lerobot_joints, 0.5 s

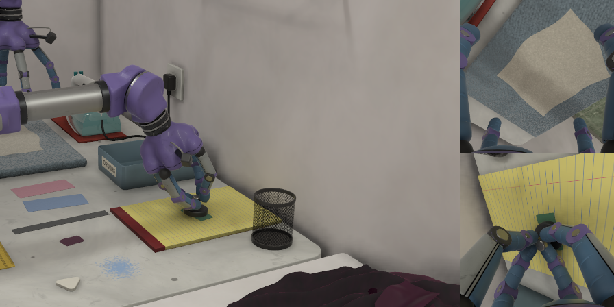R joints 35 7 58 24 -75 -109, 806 -350 48, 49 -7 -87, -51 78 -35, 12, tips 0 -12 177, 18 1 178, 1 20 179, -14 0 177. L joints 27 0 92 106 164 -164, 604 258 151, 0 0 -100, 0 -100 0, 195, tips 0 110 179, 110 0 179, 0 -110 179, -110 0 179. Camera 111 -1534 621, 51 79 -33, 85 -53 5
{"right_j1.pos": 34.7, "right_j2.pos": 7.0, "right_j3.pos": 58.2, "right_j4.pos": 24.5, "right_j5.pos": -75.2, "right_j6.pos": -109.3, "right_grip.pos": 6, "right_thumb_x.pos": 0.0, "right_thumb_y.pos": -11.9, "right_thumb_z.pos": 177.4, "right_index_x.pos": 18.2, "right_index_y.pos": 0.8, "right_index_z.pos": 178.5, "right_middle_x.pos": 0.5, "right_middle_y.pos": 19.6, "right_middle_z.pos": 178.9, "right_ring_x.pos": -13.6, "right_ring_y.pos": 0.3, "right_ring_z.pos": 177.2, "left_j1.pos": 26.7, "left_j2.pos": 0.0, "left_j3.pos": 91.6, "left_j4.pos": 105.8, "left_j5.pos": 163.9, "left_j6.pos": -164.2, "left_grip.pos": 100, "left_thumb_x.pos": 0.0, "left_thumb_y.pos": 109.8, "left_thumb_z.pos": 178.8, "left_index_x.pos": 109.9, "left_index_y.pos": 0.0, "left_index_z.pos": 178.8, "left_middle_x.pos": 0.0, "left_middle_y.pos": -109.9, "left_middle_z.pos": 178.8, "left_ring_x.pos": -109.9, "left_ring_y.pos": 0.0, "left_ring_z.pos": 178.8}

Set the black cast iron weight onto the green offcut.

{"right_j1.pos": 34.8, "right_j2.pos": 7.1, "right_j3.pos": 58.5, "right_j4.pos": 24.9, "right_j5.pos": -76.1, "right_j6.pos": -109.0, "right_grip.pos": 11, "right_thumb_x.pos": 0.0, "right_thumb_y.pos": -20.5, "right_thumb_z.pos": 177.8, "right_index_x.pos": 25.2, "right_index_y.pos": 1.0, "right_index_z.pos": 178.6, "right_middle_x.pos": 0.6, "right_middle_y.pos": 26.7, "right_middle_z.pos": 179.0, "right_ring_x.pos": -20.8, "right_ring_y.pos": 0.3, "right_ring_z.pos": 177.7, "left_j1.pos": 26.7, "left_j2.pos": 0.0, "left_j3.pos": 91.6, "left_j4.pos": 105.8, "left_j5.pos": 163.9, "left_j6.pos": -164.2, "left_grip.pos": 100, "left_thumb_x.pos": 0.0, "left_thumb_y.pos": 109.8, "left_thumb_z.pos": 178.8, "left_index_x.pos": 109.9, "left_index_y.pos": 0.0, "left_index_z.pos": 178.8, "left_middle_x.pos": 0.0, "left_middle_y.pos": -109.9, "left_middle_z.pos": 178.8, "left_ring_x.pos": -109.9, "left_ring_y.pos": 0.0, "left_ring_z.pos": 178.8}
